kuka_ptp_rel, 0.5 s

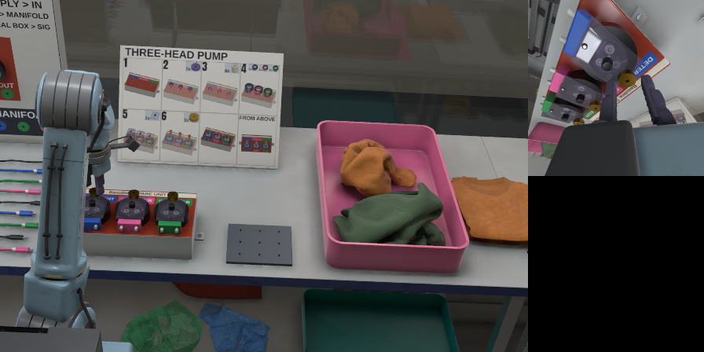R joints 16 18 20 117 -23 54 -147, 474 3 130, 0 0 -100, 63 78 0, 32. Torso joints 471. Camera -809 -322 1177, 79 -3 -61, 1 -100 5

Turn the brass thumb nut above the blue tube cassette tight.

PTP_REL {A1 2.42, A2 1.95, A3 3.25, A4 -0.60, A5 -2.37, A6 -0.70, A7 -22.05}
GRIP(0.2)
